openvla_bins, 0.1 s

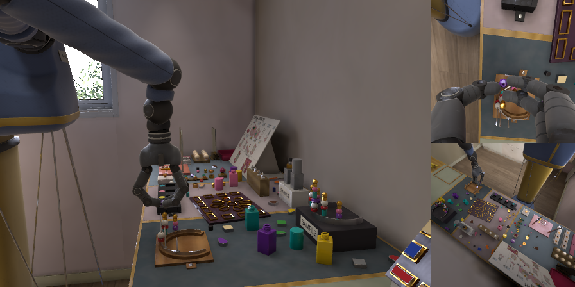R -145 171 914, 2 99 16, 98 -5 19, 6, tips 0 -16 158, 15 15 160, -15 9 159. Camera 393, -1 -99 -15

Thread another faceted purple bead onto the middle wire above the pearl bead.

130 124 112 129 130 129 5 128 128 128 128 128 128 128 128 128
